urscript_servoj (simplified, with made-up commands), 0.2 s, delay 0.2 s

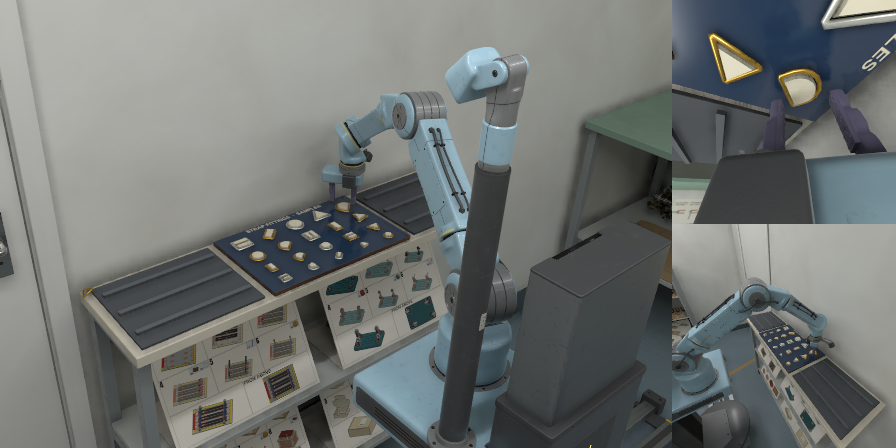R joints 21 48 7 79 -27 59 -151, 653 -185 881, 5 -7 -100, 81 59 0, 45. Torso joints 478. Base. Camera -662 1002 1847, 65 -56 -51, -64 -77 3
servoj([0.3596, 0.8349, 0.1282, 1.3785, -0.4652, 1.0234, -2.6311])
rq_move(94)
set_torso([0.478])
set_base([0.000, 0.000, 0.0000])

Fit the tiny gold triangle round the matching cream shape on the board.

servoj([0.2593, 0.7773, 0.0789, 1.4203, -0.4405, 1.0172, -2.4052])
rq_move(132)
